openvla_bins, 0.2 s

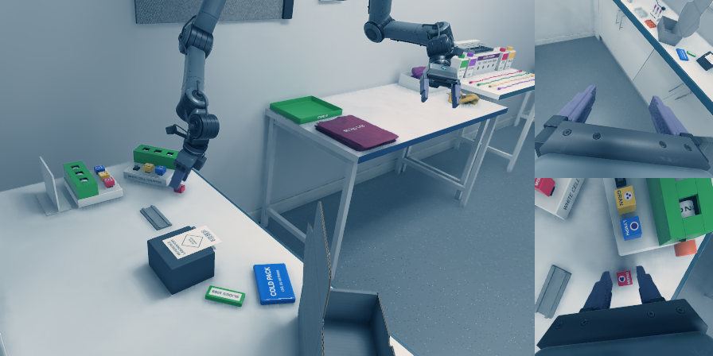R -270 7 1271, -45 72 53, 27 -45 85, 44. L 558 -252 1347, -14 92 -37, -98 -17 -6, 94. Base. Camera 1613, 8 -87 -49

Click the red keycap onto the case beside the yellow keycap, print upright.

127 136 132 128 127 128 120 128 128 128 128 128 128 255 128 128 128
